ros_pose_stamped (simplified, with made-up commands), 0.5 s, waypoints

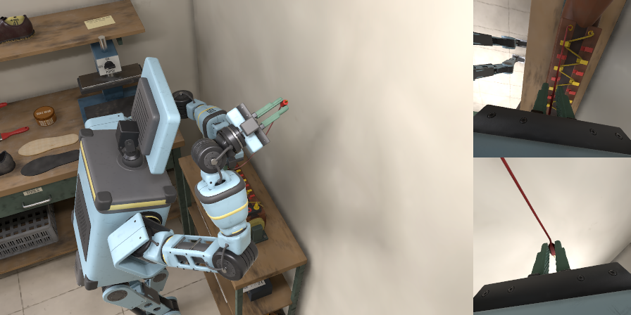R 406 -337 918, 94 14 31, -30 77 56, 12. L 435 85 228, -1 0 -100, 100 0 -1, 16. Base. Camera -12 -1066 1617, 27 64 -73, 92 -38 0
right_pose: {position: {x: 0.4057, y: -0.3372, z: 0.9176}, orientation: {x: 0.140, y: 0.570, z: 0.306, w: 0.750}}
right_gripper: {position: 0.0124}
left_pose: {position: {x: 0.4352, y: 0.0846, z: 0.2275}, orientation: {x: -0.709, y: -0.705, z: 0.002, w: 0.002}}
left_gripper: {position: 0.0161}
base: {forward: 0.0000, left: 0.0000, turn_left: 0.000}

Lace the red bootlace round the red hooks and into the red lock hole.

right_pose: {position: {x: 0.4054, y: -0.3327, z: 0.9096}, orientation: {x: 0.139, y: 0.574, z: 0.303, w: 0.748}}
right_gripper: {position: 0.0000}
left_pose: {position: {x: 0.4347, y: 0.0851, z: 0.2277}, orientation: {x: -0.709, y: -0.705, z: 0.003, w: -0.001}}
left_gripper: {position: 0.0000}
base: {forward: -0.0001, left: 0.0002, turn_left: 0.000}
